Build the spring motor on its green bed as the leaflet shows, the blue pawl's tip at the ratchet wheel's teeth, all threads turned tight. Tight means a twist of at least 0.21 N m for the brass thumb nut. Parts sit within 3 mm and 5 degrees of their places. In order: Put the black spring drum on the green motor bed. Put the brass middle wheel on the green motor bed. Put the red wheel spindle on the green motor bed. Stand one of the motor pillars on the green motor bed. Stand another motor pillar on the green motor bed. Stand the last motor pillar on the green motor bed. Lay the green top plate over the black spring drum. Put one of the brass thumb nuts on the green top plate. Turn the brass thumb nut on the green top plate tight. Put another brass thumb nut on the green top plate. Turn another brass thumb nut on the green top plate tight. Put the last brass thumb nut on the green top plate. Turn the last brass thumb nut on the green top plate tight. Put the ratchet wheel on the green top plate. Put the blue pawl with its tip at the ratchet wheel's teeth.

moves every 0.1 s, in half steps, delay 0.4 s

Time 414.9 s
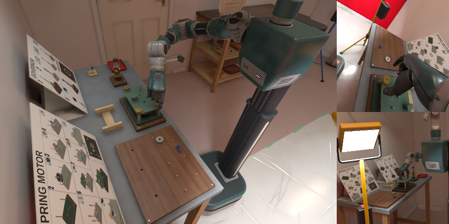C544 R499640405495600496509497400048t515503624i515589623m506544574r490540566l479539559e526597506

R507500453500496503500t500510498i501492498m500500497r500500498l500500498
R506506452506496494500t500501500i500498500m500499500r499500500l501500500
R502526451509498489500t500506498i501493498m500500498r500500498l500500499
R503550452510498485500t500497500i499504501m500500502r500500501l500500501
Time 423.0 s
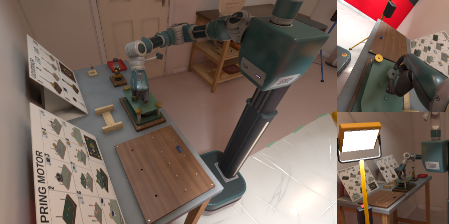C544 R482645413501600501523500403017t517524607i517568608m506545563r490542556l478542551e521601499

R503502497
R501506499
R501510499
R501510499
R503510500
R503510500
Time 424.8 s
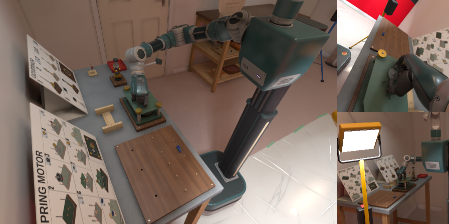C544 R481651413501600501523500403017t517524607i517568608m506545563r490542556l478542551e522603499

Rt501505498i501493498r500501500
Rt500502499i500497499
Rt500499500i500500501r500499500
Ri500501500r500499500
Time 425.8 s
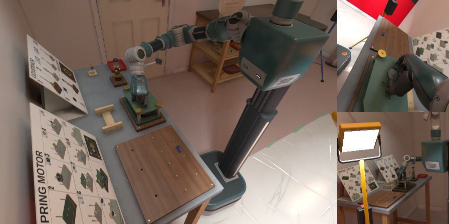C544 R481651413501600501523500403019t518523607i517568608m506545563r490542556l478542551e522603499

Ri499505500m500500506r500500504l501499506
Rm500500505r500500502
Rm500499504r500500502l501500504
Ri500500501r500500502l500500502
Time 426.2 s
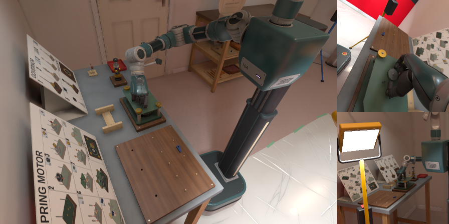C544 R481651413501600501523500403026t516518607i517574607m506544565r490541557l478541551e522603499

Ri500499500r500500502
Rt500502499i500498500r500500502
Rt500505499i501495499m500500498r500500499l500500499
R503498500t500507499i501493499m500500497r500500497l501500497
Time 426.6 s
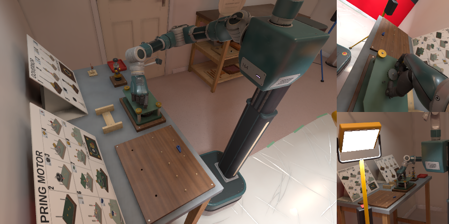C544 R481651413501600501523500403029t516518607i516579607m506544573r490540563l479540558e522603499

Rt500505499m500500497
Rt500496500i500501501m500500502r500500502l500500501
Ri500501501r500500504l500499503
R503490497i500496501
R503480497i500495500l500500501
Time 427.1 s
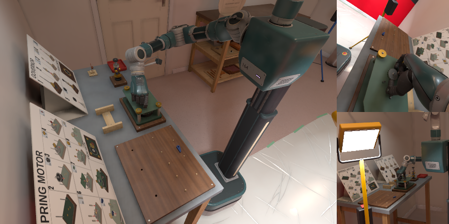C544 R481651413501600501523501403021t516523606i517573606m506544572r490540563l479540557e522603499

R501464499i500495500
R504452499t500502500i500499500
R507454493497506503500t500505499i500498499m500500498r500500498l500500499
R513466487496512504500t500504500i500499500m499500500r499500500l501500500
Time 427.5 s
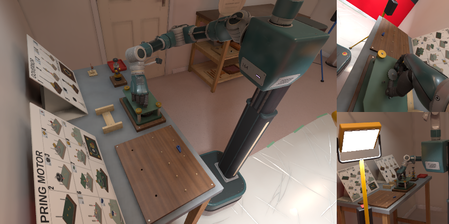C544 R481650413501600501523501403024t517518606i517571607m506543574r490540566l479539559e522603499

R517480483493516504500t500504500m500500501
R518492482493518504500t501504501m500500501r500500501l500500501
R521500479493522507500t500501500i500499500
R527500473490528507500t501503499i501496499m500500498r500500498l500500498
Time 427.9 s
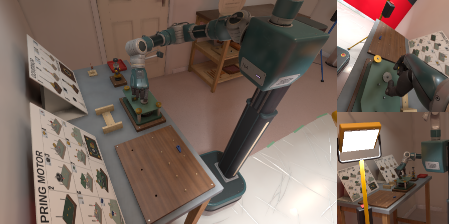C544 R482641412500600499521500402020t516521606i517568607m506544573r490540565l478539559e522600500

R531500469489532508500t500499500i500500501m500501500r500500501l501500500
R533500465489534508500t500502500i500498500m500500499r500500499l501500500
R536500462489534508500i499502501m500500501r500500501
R537500461490536507500i500501500
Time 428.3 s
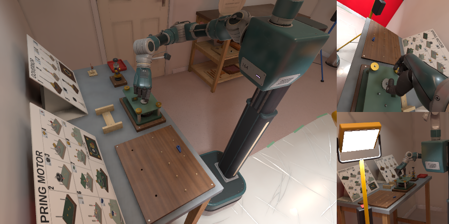C544 R485640408495600495506495400016t517524606i517568607m506543574r490540566l478539560e524599503

R540500458490536507500
R543500452490536504500
R547500445493536501500
R553498437497536497500
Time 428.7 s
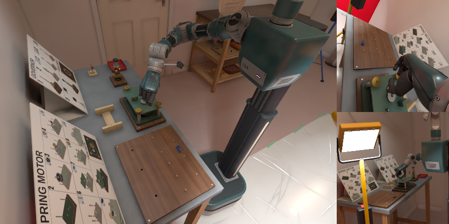C544 R492640401488599489482487403014t517526606i517567608m506544574r490540566l479539559e528601506

R557502430500536494500
R558510428504536490500
R554526432507534487500
R547544442507534487500
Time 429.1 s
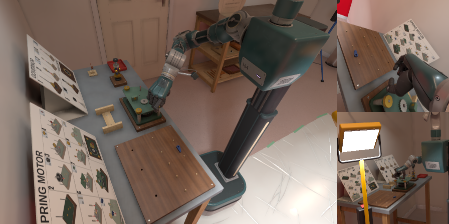C544 R500640391483598487457481412014t517526606i517568608m506544574r490540566l479539559e529611500

R543556449506534486500e525552417
R540562452504534487500e530544425
R536558456506530489500
R533552462504526490500
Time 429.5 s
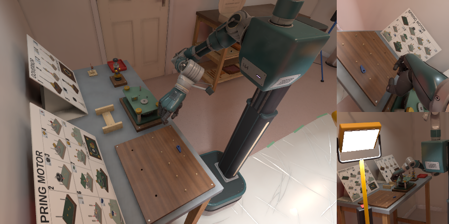C544 R510643378487599492437486423014t517526606i517568608m506544574r490540566l479539559e528628477

R524540473503518494500
R516530485501512496500
R509518492
R506508494501502499500
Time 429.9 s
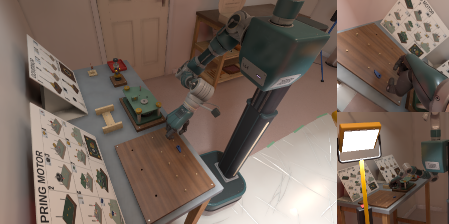C544 R519656367497600499418497443014t517526606i517568608m506544574r490540566l479539559e535638461

R504502496
hold
hold
R500500500
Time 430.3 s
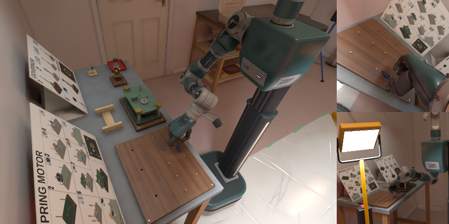C544 R522662364500600500414500449014t517526606i517568608m506544574r490540566l479539559e539642455

R500508500
R501518501497502500500
R501528501
R501530499
R501526499
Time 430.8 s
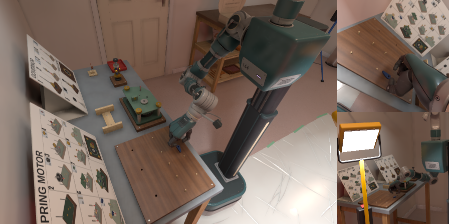C544 R522662364500600500414500449014t517526606i517568608m506544574r490540566l479539559e539642455

R503520500
R503512500
R501506499
R501502499
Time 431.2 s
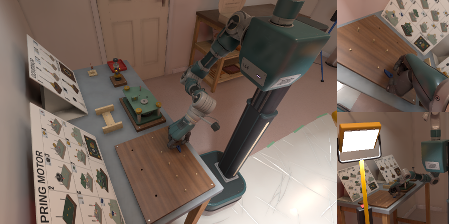C544 R522667364501600499413500450014t517526606i517568608m506544574r490540566l479539559e541643457

hold
hold
Rt500505500i500495500
R504498499
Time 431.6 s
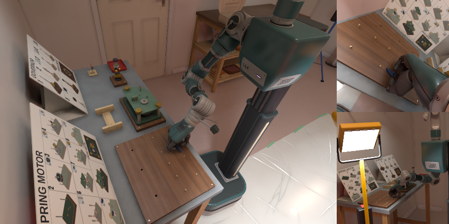C544 R522670364500600499413500450014t517526606i517568608m506544574r490540566l479539559e542643458

Ri501495500
Ri501495500
Ri501495500
Rt500501500i500495500
Rt500503500i500495500
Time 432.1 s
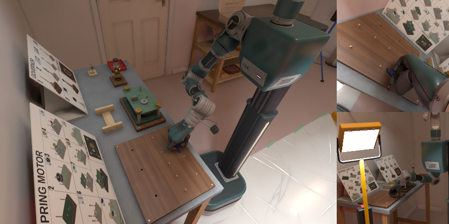C544 R522670364500600499413500450008t517530606i518564608m506543574r490540566l479539559e542643458

Rt501501500i500499499
R503502500t501501499i501498498
R503504500t501503498i501496497m500500497r500500497l500500498
R501506499t501505497i501494497
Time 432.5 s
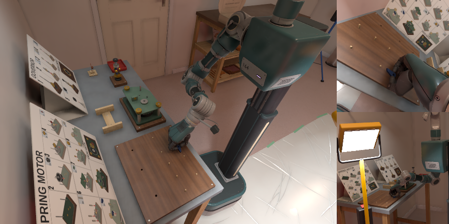C544 R522670364500600499413500450004t517532606i518559608m506543574r490540566l479539559e542643458

R501506499m500500497r500500497l501500497
R501506499t500505498i501493497m500500497r500500497l501501497
Rm500500497
Rm500500497r500500497l500500498
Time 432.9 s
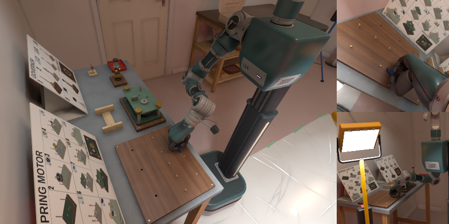C544 R522671364500600499413500450003t518533606i519558607m506544573r490540565l479539558e542643458

Rm500500497r500500497l500500498
R503504500
Rm500500497r500501497l500501498
hold
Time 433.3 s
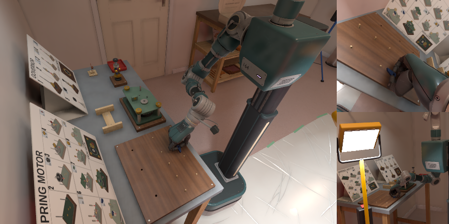C544 R522671364500600499413500450003t518533606i518558607m506544569r490540561l479540555e542643458

Rm500500497l500501498
hold
Rm500501498r500501499l500501499
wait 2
Rr499502499
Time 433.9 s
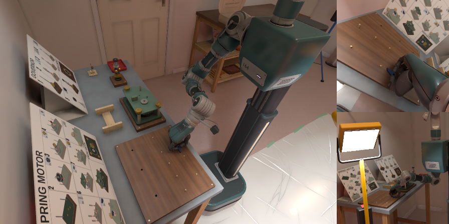C544 R522671364500600499413500450003t518533606i518558607m506544564r490541557l478541552e542644458

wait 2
R501492501
R500478503
R490456515
R481442530
R473428546500500503500
R466422556499500504500
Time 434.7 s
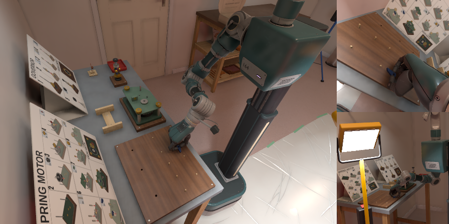C544 R522670364501600499413500450003t518533606i518558608m506545563r490543556l478542551e542643458

R460422565499500504500e464466549
R456432569e466462559
R456450572500500503500
R457468568
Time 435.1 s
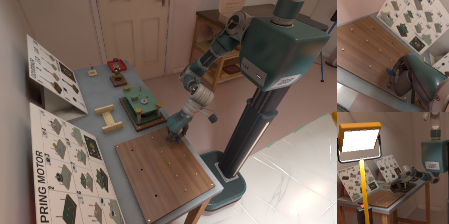C544 R518659370500600499413499450003t518533606i518558608m506545563r490543556l478542551e539641461

R464486561500500503500
R466494554
R460498562499502504500
R453500575t499505497
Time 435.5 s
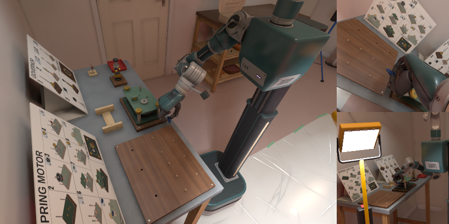C544 R508645385497600497413496450003t518533606i518558608m506545563r490543556l478542551e533634473

R449500587497500506500
R446500590496500507500e532424603
R450500580496500507500
R460500565497500506500
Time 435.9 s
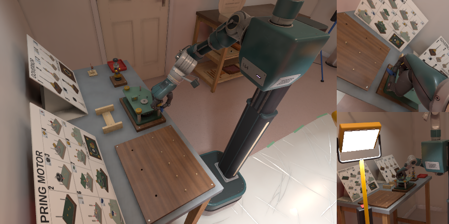C544 R500643398495600497413494450003t518533606i518558608m506545563r490543556l478542551e534627488

R476506541499500504500
R487510521
R494508508
R499504504
